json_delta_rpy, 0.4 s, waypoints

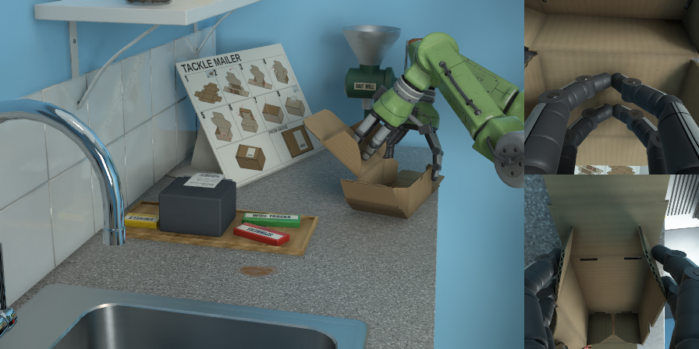R 448 -171 45, 2 30 -95, -100 8 0, 87, tips 18 -55 150, 18 48 151, -18 60 149, -18 -63 149. L 535 -80 106, 56 -3 -83, 5 100 0, 0, tips 19 5 147, 18 -7 147, -18 -5 146, -18 8 147. Base. Camera 121 1423 532, 37 -88 -30, -92 -40 1

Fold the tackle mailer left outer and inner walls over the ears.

{"right": {"position": {"x": -0.2, "y": -0.6, "z": -2.5}, "rotation": {"roll": -0.2, "pitch": -0.1, "yaw": 0.5}, "grip": 0.58, "thumb": {"thumb_x": 0.0, "thumb_y": 6.1, "thumb_z": -0.1}, "index": {"index_x": 0.0, "index_y": -9.3, "index_z": -0.1}, "middle": {"middle_x": 0.0, "middle_y": -28.5, "middle_z": 2.1}, "ring": {"ring_x": 0.0, "ring_y": 32.5, "ring_z": 2.2}}, "left": {"position": {"x": -77.1, "y": 6.0, "z": 21.1}, "rotation": {"roll": 0.4, "pitch": 13.6, "yaw": 0.1}, "thumb": {"thumb_x": 0.0, "thumb_y": -16.3, "thumb_z": -9.6}, "index": {"index_x": 0.0, "index_y": 24.4, "index_z": -13.4}, "middle": {"middle_x": 0.0, "middle_y": 23.0, "middle_z": -13.7}, "ring": {"ring_x": 0.0, "ring_y": -22.9, "ring_z": -12.8}}, "base": {"forward": 0.0, "left": -0.1, "turn_left": 0.0}}
